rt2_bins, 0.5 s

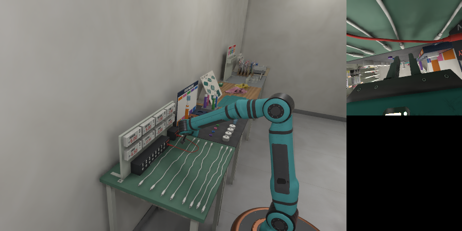R 604 -410 47, -19 -77 -60, 97 -23 0, 24. Base. Camera 470 1011 795, 18 -90 -39, -97 -22 5

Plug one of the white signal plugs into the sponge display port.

0 128 128 107 128 128 128 198 128 128 128
